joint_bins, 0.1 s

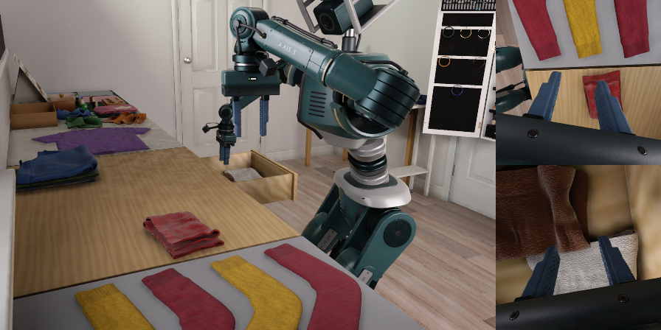R joints 46 92 -83 81 100 -51 -27, 304 -614 775, 6 1 -100, 21 -98 0, 47. L joints 116 70 -87 113 110 -113 -42, 360 327 1125, -1 2 -100, 100 0 -1, 41. Torso joints 386. Base. Camera 519 1219 1337, -16 -94 -30, -99 17 1

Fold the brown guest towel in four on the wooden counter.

128 135 128 137 130 130 128 116 128 128 128 128 128 128 128 95 128 128 128 128
